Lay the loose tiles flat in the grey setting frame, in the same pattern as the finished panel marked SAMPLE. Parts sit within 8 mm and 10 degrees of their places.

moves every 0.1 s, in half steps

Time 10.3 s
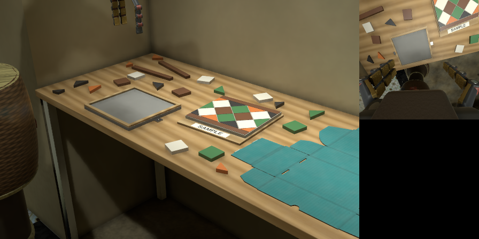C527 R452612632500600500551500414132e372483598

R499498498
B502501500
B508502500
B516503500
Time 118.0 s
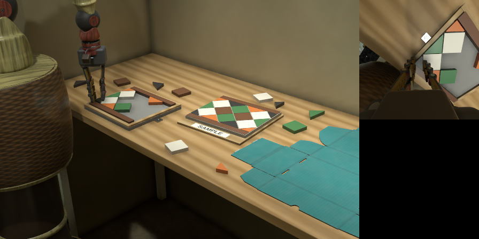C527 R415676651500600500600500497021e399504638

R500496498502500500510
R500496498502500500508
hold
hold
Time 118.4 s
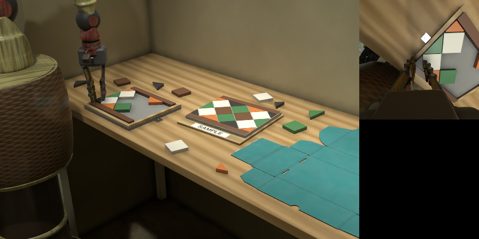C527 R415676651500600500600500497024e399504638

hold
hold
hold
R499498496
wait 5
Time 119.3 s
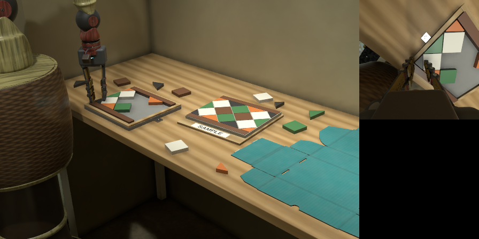C527 R415676651500600500600500497029e399504638

R499490498
R499482498
R499466498
R500454498
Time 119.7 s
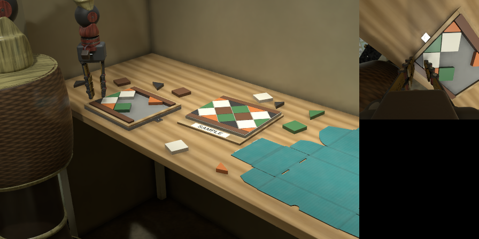C527 R415671651500600500600500497029e396501636

R500448498
R499452498
R499466498
R500480498
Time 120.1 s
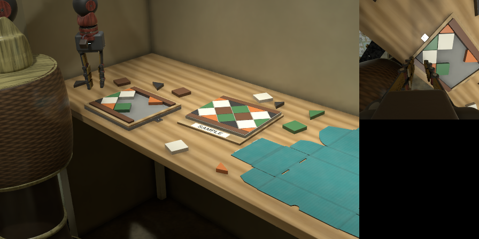C527 R415663651500600501600500497029e390494630

hold
hold
R499498498
hold
hold
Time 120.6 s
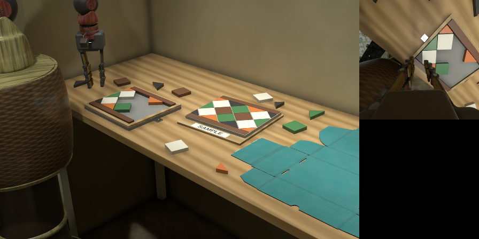C527 R415662651500600500600500497029e389494630

hold
B501497500
B502490500
B504479500
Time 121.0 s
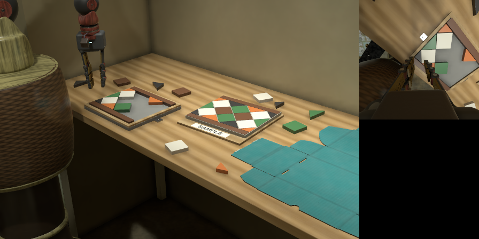C527 R417662649500600500600500497029e390494629

B507468500
B509458501
B511450501
B512443500
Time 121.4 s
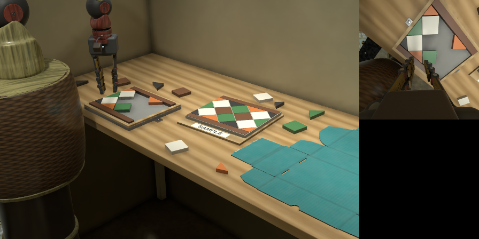C527 R431662634500600500600500497029e403494615

B513439500
B514436501
B514435501
B514437500
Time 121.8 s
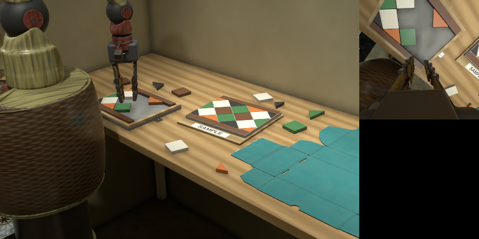C527 R450662614500600500600500498029e421494595

B513441500
B512447501
B510454501
B508462500
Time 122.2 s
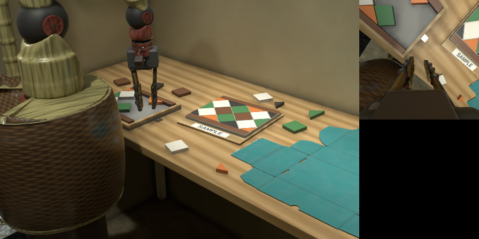C527 R466662597500600501600500498029e438494578

B505472500
B503484500
hold
hold
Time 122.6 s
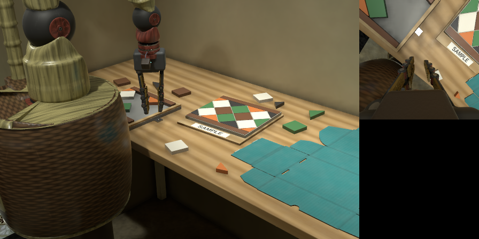C527 R469662593500600501600500498029e443494572

hold
hold
hold
R511498497500502500515
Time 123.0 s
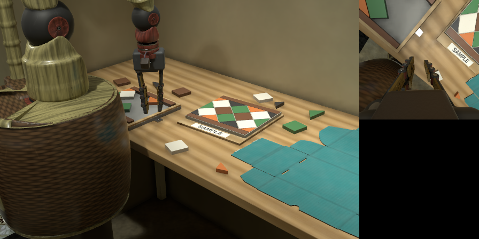C527 R469662593500600500600500498029e443494572

R520498501500506500500
R538496505500510500500
R558496508500514500500
R578498511500518500500
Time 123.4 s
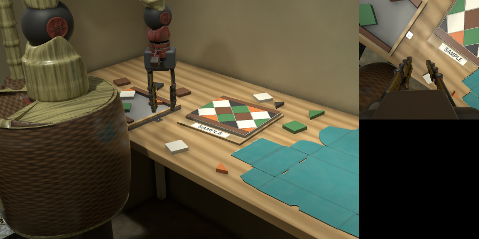C527 R479663595499600500599501489044e448495573

R594498513500518500500
R600496514500518498500
R600498514500518498500
R600498514500518498500
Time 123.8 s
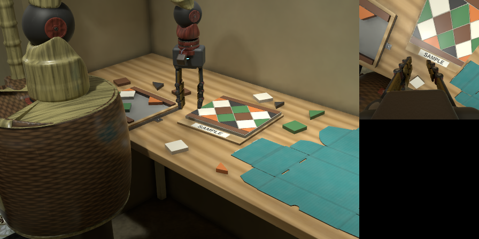C527 R501663598499600500597501475044e459499574

R600498514500518498500
R600498514500518498500
R600498514500518498500
R600500514500518498500
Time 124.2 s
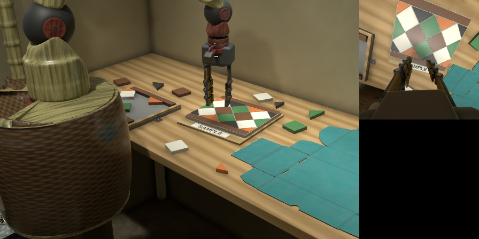C527 R523663602499600501593501462044e470505575

R600500514500518498500
R600500514500518498500
R599500516500516498500
R599502516500516498500
